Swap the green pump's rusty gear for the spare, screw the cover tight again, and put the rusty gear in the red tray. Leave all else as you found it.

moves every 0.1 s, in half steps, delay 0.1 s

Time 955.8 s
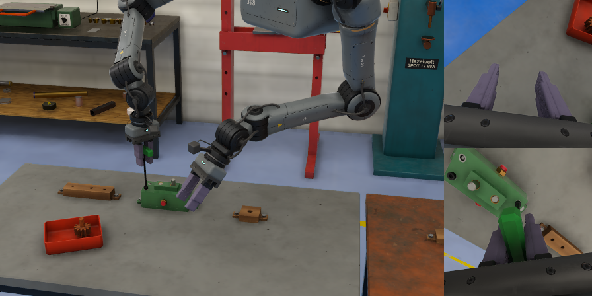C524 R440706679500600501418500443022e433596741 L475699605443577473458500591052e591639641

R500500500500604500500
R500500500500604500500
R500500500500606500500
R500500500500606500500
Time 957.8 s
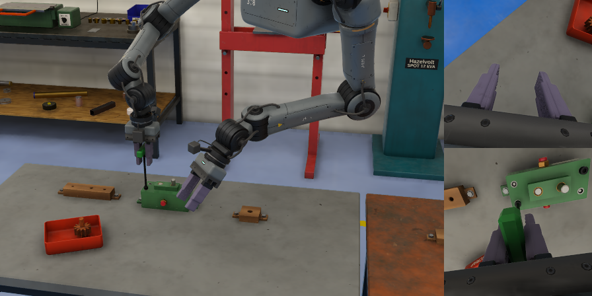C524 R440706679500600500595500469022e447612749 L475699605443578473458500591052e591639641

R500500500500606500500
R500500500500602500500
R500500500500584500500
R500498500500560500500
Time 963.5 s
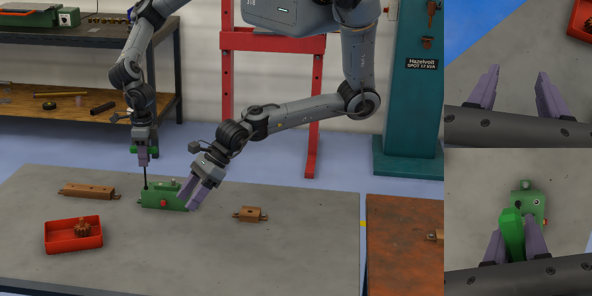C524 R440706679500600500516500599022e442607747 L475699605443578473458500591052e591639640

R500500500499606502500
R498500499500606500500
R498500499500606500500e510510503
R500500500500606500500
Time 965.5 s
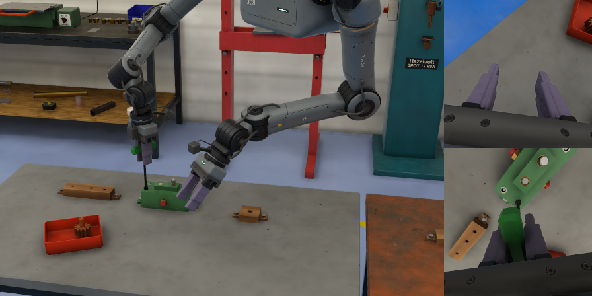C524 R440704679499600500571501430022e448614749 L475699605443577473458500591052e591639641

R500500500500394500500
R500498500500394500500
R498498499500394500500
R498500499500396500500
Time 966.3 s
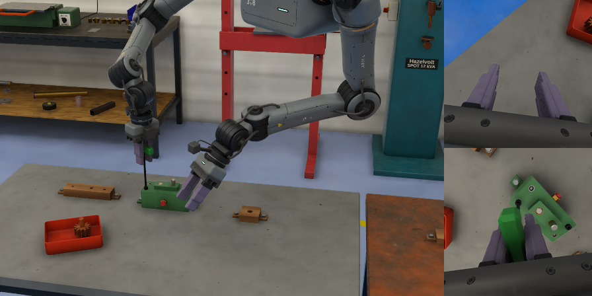C524 R440704679500600500566500575022e442607748 L475699605443577473458500591052e591639641

R498498499500394500500
R500500500500394500500
R500500500500394500500
R500500500500394500500
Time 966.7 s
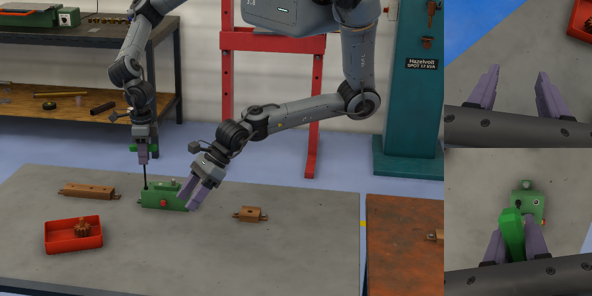C524 R439704679500600500490500600022e439604746 L475699605443577473458500591052e591639640

R501498498500394500500
R501498498500394500500
R500500500500396500500
R500500500500396500500
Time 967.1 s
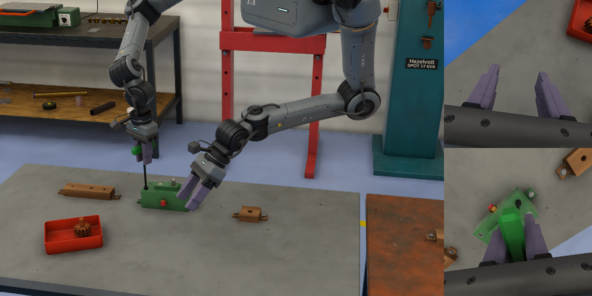C524 R440704679500600500421500561022e437601745 L475699605443577473458500591052e591639640

R500498500500394500500
R500498500498394499500
R500500500498394499500
R501500503500398500500
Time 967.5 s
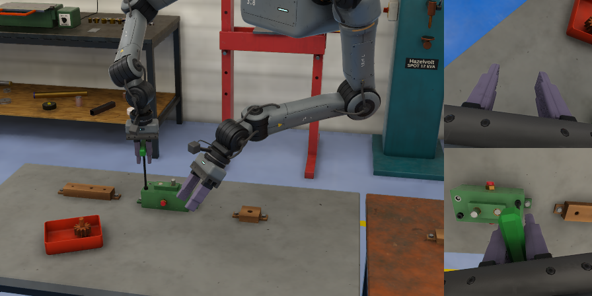C524 R440704679500600500401500484022e434598743 L475699605443577473458500591052e591639640

R500498500500418500500
R500500500500440500500e490488489
R500504500500468500500
R498506499500490500500
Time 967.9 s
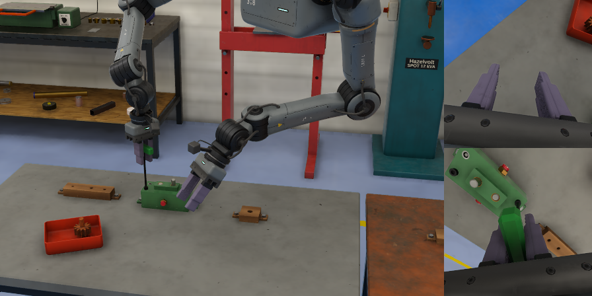C524 R440704679500600500430500429022e432595742 L475699605443577473458500591052e591639640

R500506500
R500506500
R500504500
hold
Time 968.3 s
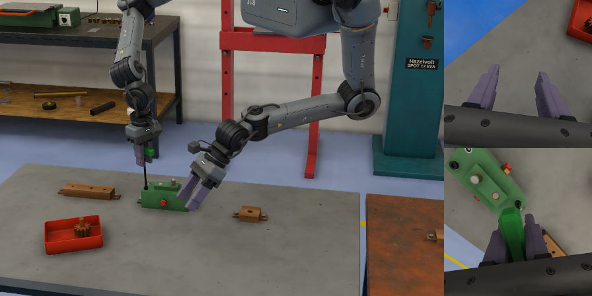C524 R440706679500600500433500426022e432596741 L475699605443577473458500591052e591639641

hold
R500498500500522500500
R500498500500548500500
R500500500500574500500
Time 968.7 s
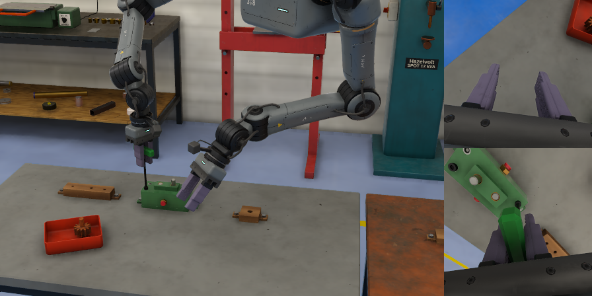C524 R440706679500600500428500430022e433596741 L475699605443577473458500591052e591639641

R500500500500596500500
R500500500500606500500
R500500500500608500500
R500500500500608500500
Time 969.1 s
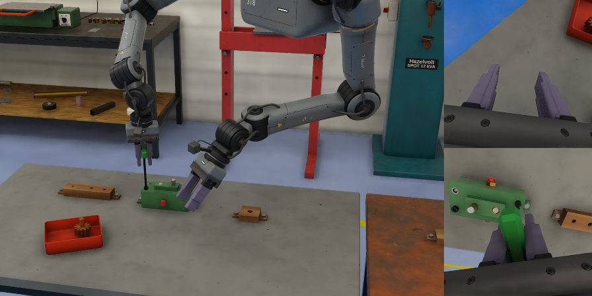C524 R440706679500600500400500491022e435599743 L475699605443577473458500591052e591639641

R500500500500606500500
R498500499500606500500
R498500499500608500500
R500500500500608500500
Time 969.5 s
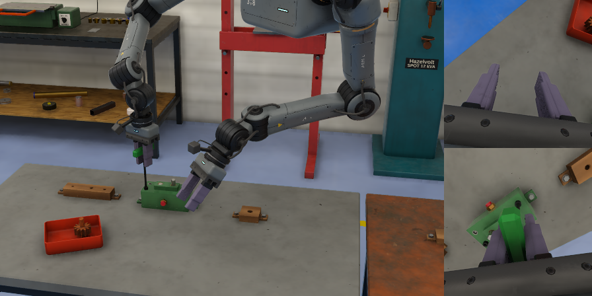C524 R440706679500600500426500567022e438602745 L475699605443578473458500591052e591639641

R500500500499608502500
R500500500500608500500
R498500499500608500500
R498500499500608500500e509510505
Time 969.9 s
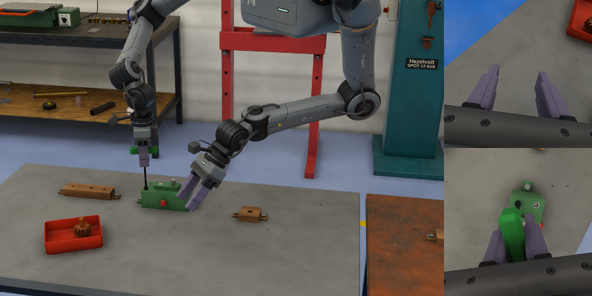C524 R440706679500600500500500600022e441606747 L475700605443578473458500591052e591639641

R500500500499608502500
R500500500499608502500
R498500499500608500500
R498500499500606500500
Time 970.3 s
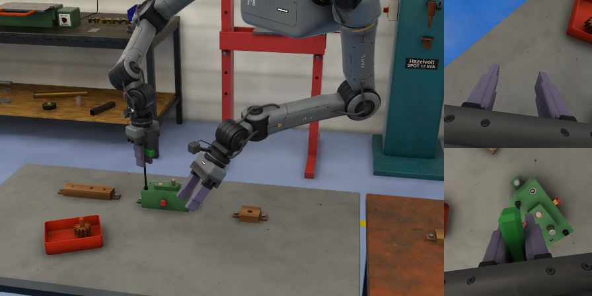C524 R440706679500600500574500567022e443609748 L475699605443578473458500591052e591639641

R500500500500604500500
R500500500499586502500
R500500500499566502500
R498500499500556500500
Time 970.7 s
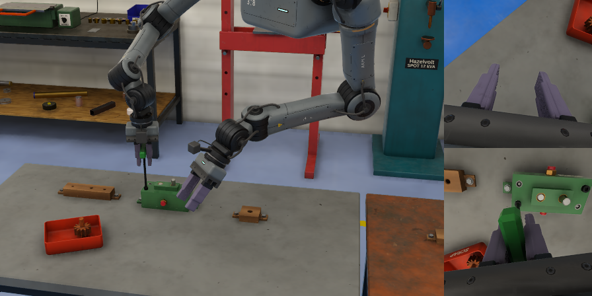C524 R440706679500600500600500498022e447612749 L475699605443578473458500591052e591639641

R498500499500552500500
R500500500500552500500
R500500500500552500500
R500500500500552500500
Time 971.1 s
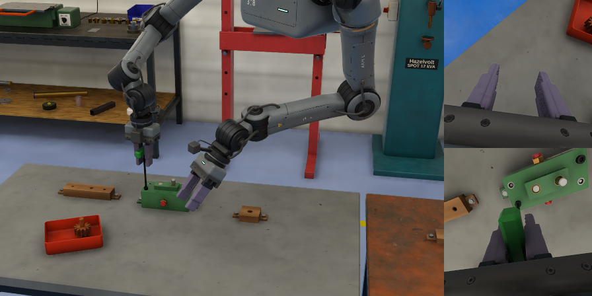C524 R440706679500600500592500460022e448614749 L475699605443578473458500591052e591639641

R500500500500552500500
R500500500500540500500
R500500500500528500500
R500500500500524500500
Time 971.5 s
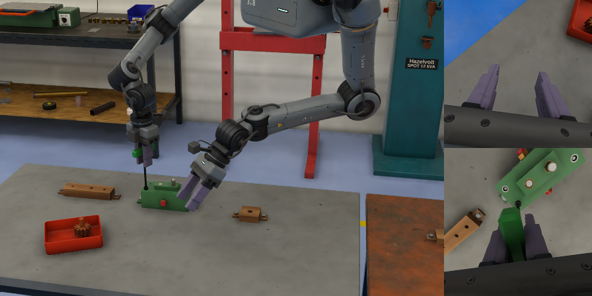C524 R440706679500600500574500433022e450616749 L475699605443577473458500591052e591639641

R500500500500500500500
hold
hold
hold
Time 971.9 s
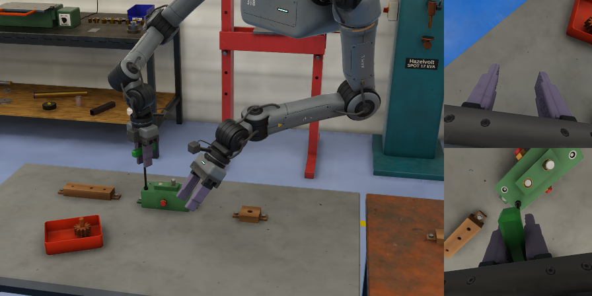C524 R440706679500600500572500431022e450616749 L475699605443577473458500591052e591639641

hold
R500498500
R500488500
R499474502500498500500e485482505
R499464502498484499500e474470505
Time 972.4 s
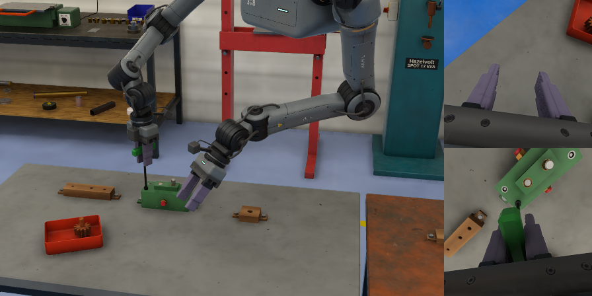C524 R440705679500600500572500431022e450616749 L475699605443577473458500591052e591639641

R493460503500468500500e467462504
R472464509500452500500e459448503
R446470517500438500500e459442506
R422484526500432500500e473454507
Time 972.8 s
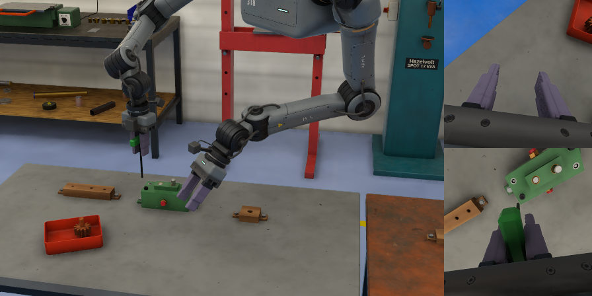C524 R435697680500600500589500455022e443607750 L475700605443577473458500591052e591639641

R411498528501432498500
R405504530500432500500
R405506530499430502500
R406506533500430500500
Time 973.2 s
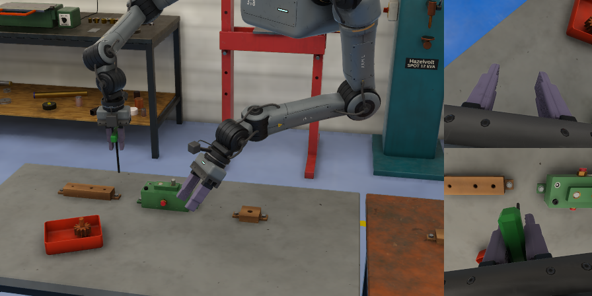C524 R416696687500600500600500506022e438599751 L475699605443577473458500591052e591639641

R405504530500430500500
R404504529499430502500
R405506530499430502500
R410508530502430501500
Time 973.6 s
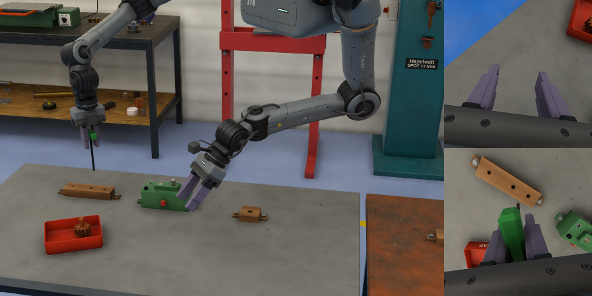C524 R394698693501600500583500556022e434596747 L475699605443577473458500591052e591639641

R415514526501430503500
R438532519499432502500
R462548512500434500500
R483546506502444501500
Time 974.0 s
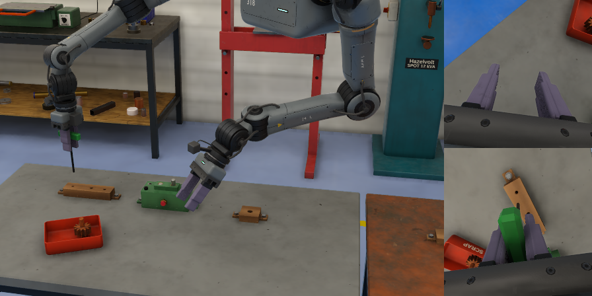C524 R378703699501600500544500590022e430595736 L475699605443577473458500591052e591639641

R495534501501460503500
R500518500499480502500
R502506501500494500500
hold
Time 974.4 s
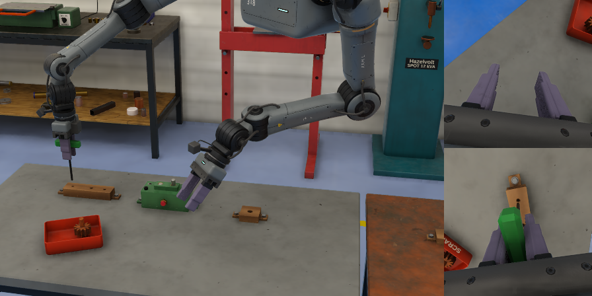C524 R377709699500600500520500598022e430598729 L475700605443578473458500591052e591639641

hold
R500510500
R500520500
R503524499
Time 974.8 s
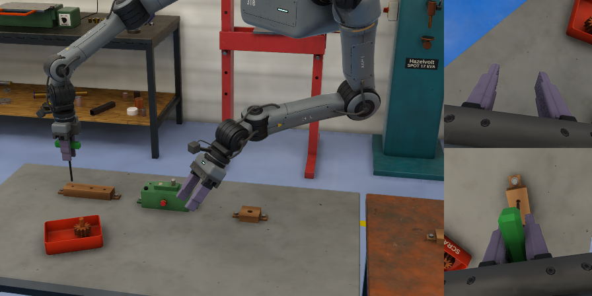C524 R377711699500600500520500598022e430599727 L475699605443577473458500591052e591639641

R502520501
R499512502
hold
hold
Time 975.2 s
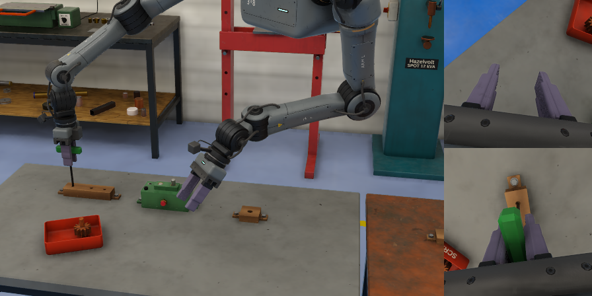C524 R377715699500600500520500598022e431601724 L475699605443577473458500591052e591639641

hold
R500500500
R500504500
R499506497
R499508497
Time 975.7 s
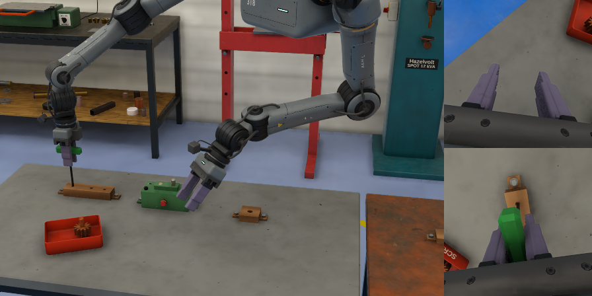C524 R377715699500600500520500598022e432601723 L475699605443577473458500591052e591639641

R500510500
R500510500
R500510500
R500510500
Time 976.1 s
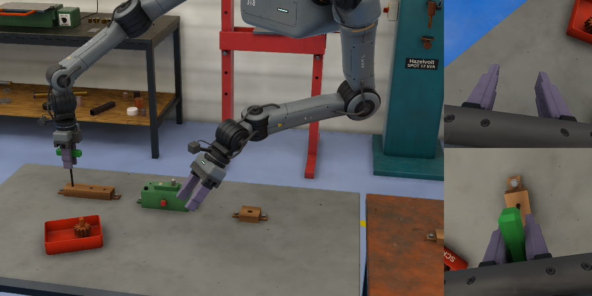C524 R377718699500600500520500598022e432603720 L475699605443577473458500591052e591639641

R500510500
R500510500
R500510500
R500508500
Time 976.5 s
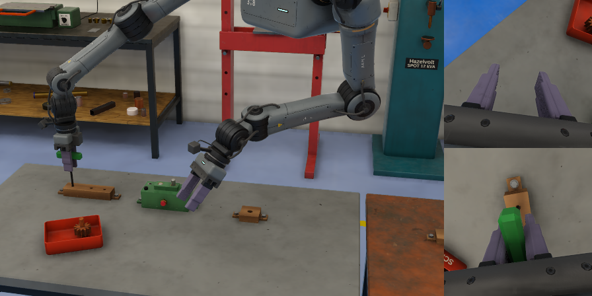C524 R377720699500600500520500598022e433605716 L475699605443577473458500591052e591639641

hold
hold
R501504498500500500528
hold
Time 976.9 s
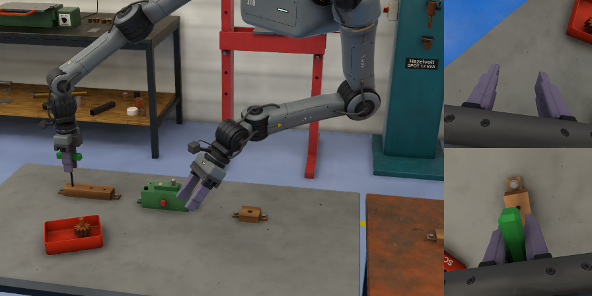C524 R377720699500600500520500598022e434605714 L475699605443577473458500591052e591639641

hold
hold
hold
hold
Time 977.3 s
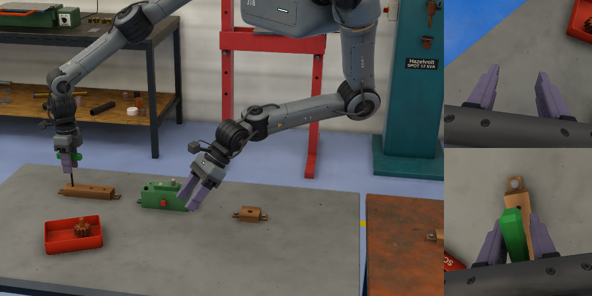C524 R377721699500600500520500598040e434605713 L475700605443577473458500591052e591639641

hold
hold
R500498500
R500488500
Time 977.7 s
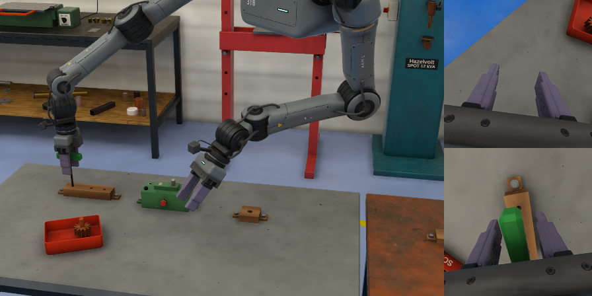C524 R377721699500600500520500598050e434606713 L475699605443577473458500591052e591639641

R499474502
R499456502
R500442500
R500436500
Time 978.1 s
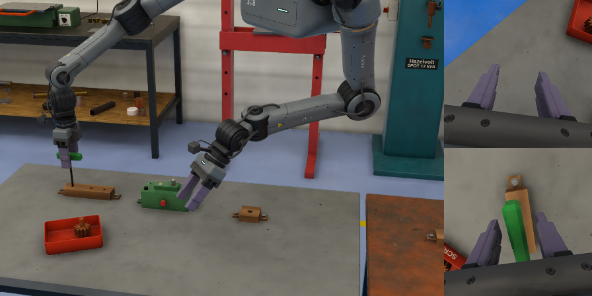C524 R377713699500600500520500598050e432602723 L475699605443577473458500591052e591639641

R500436500
R500438500
R500440500
R500452500
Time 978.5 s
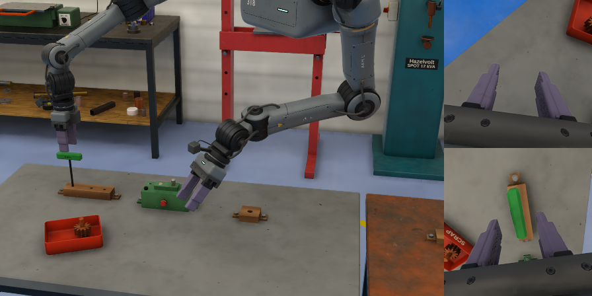C524 R377699699500600500520500598050e430594734 L475699605443577473458500591052e591639641

R500470500
R501486498
hold
hold
